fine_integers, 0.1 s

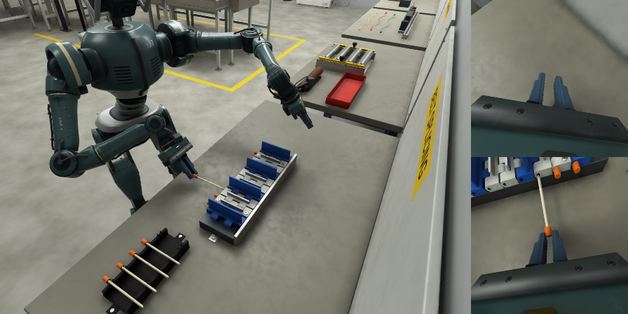R 475 -45 41, 63 17 -76, 26 -97 0, 11. L 643 373 149, 44 43 -79, 70 -71 1, 18. Base. Camera 1109 -450 707, -56 54 -62, 69 73 1
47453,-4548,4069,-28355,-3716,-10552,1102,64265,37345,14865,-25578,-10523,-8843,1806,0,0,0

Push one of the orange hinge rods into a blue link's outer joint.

48566,-4190,4069,-28345,-3723,-10571,0,64261,37350,14869,-25579,-10524,-8846,1806,11,1,1
